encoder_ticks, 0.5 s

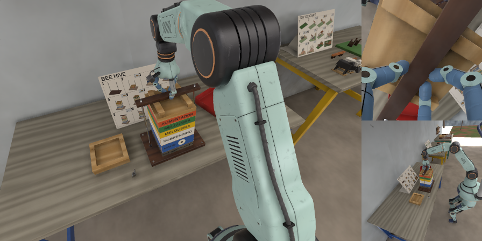R joints 11 27 74 2 70 -3, 551 -100 1069, 0 0 -100, 99 -13 0, 25, tips 0 -27 146, 11 13 142, -12 13 142. Torso joints 272. Base. Camera 40 167 1521, 57 -37 -74, -54 -84 0
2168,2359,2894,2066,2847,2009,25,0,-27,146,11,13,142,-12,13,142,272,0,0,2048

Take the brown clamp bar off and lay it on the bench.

2169,2363,2858,2068,2892,2007,5,0,4,131,-2,-9,131,0,-9,131,272,0,0,2048
